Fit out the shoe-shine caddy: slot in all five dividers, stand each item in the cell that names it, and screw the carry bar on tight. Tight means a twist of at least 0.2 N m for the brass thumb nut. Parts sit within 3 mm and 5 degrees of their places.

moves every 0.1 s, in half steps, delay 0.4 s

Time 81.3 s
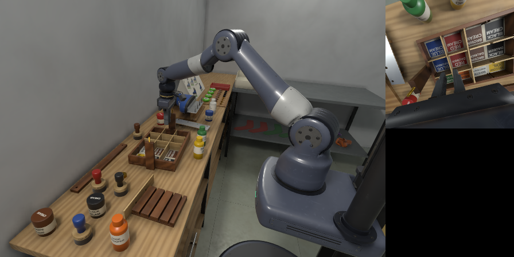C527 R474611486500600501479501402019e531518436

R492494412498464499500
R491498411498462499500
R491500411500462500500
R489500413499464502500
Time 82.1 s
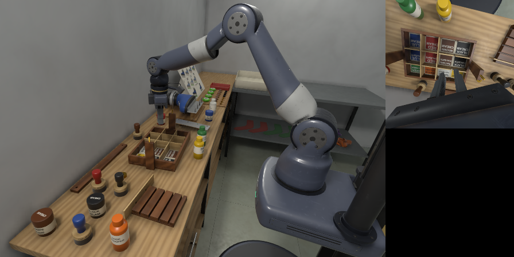C527 R469599453500600501526501404022e535502417

R491500414500464500500
R491500414499464502500
R491500414497464500500
R491498414498464499500
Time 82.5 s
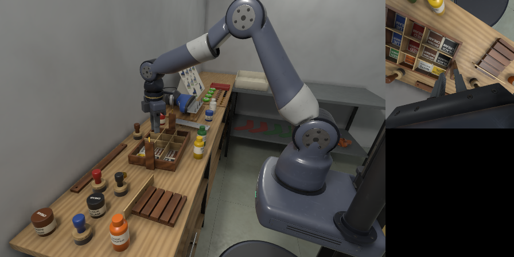C527 R466599434500600501552500414022e535498408

R491500414500464500500
R491502414500464500500
R490506416500464500500
R490516419497464500500
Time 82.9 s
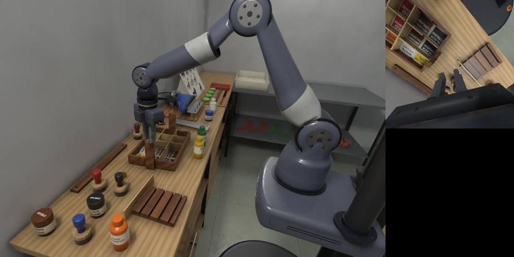C527 R464600416500600500573500432022e534496400

R493542428497468500500
R495568446500476500500
R498582469500486500500
R500580490
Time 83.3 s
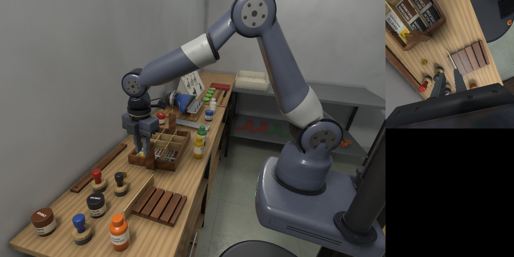C527 R461601397500600501589500454022e533496391

R502560501
R503536502
R504518501
R502508501
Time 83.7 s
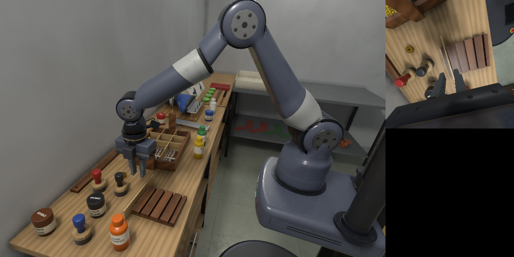C527 R460616387501600501595500468022e526502386

R502502501
hold
hold
hold
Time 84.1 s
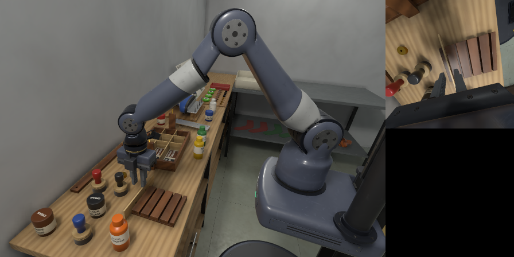C527 R460624387500600500595500468022e522506386

hold
R503498502
hold
hold
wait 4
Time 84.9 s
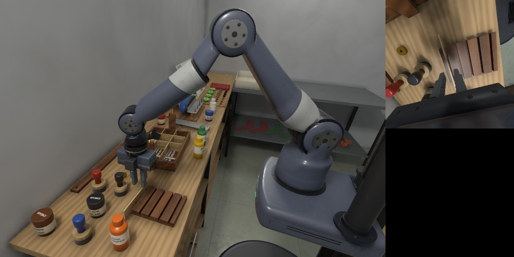C527 R460624387500600500595500468022e522507386

R502516501
R503536502
R503546502499502502500
R502546501
R502534501
R502522501500500500500
R502512501
R502506501
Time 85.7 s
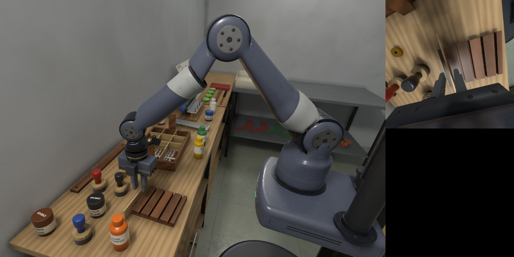C527 R460630387500600500595500468022e519510386

hold
hold
R502498501500500500478
hold
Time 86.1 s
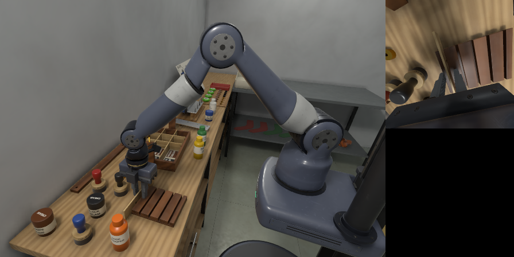C527 R460636387500600500595500467022e516514387

hold
hold
hold
hold
hold
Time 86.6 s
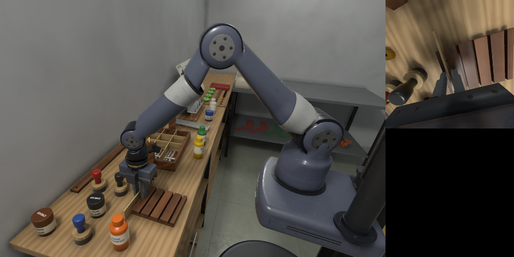C527 R460637387500600500595500467012e516514387

hold
R503476500
R503448500
R503420502
R503400502
R502392501
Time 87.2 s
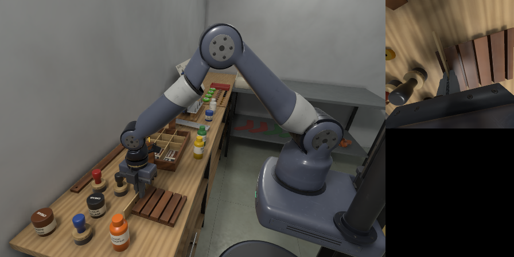C527 R460636387500600500595500467003e516514387

R503392502500498500500
R504400515500490500500
R503412530501480498500
R505442541501470498500
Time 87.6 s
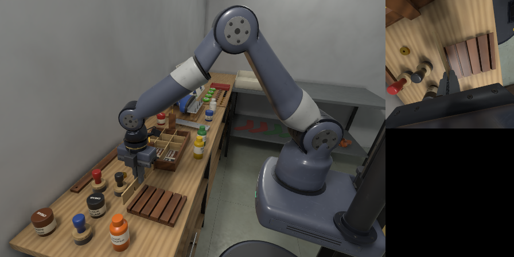C527 R460618387500600500595500467003e523505387

R507468548501466498500
R507484552503464500500
R507492552502462501500
R508496550502462501500
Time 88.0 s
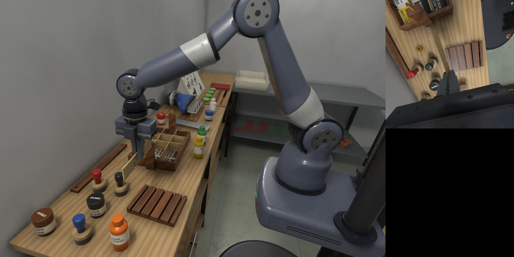C527 R460598391500600501597500478003e533496388

R507498552503464500500
R505498551503464500500
R506496549502464501500
R506496549502464501500
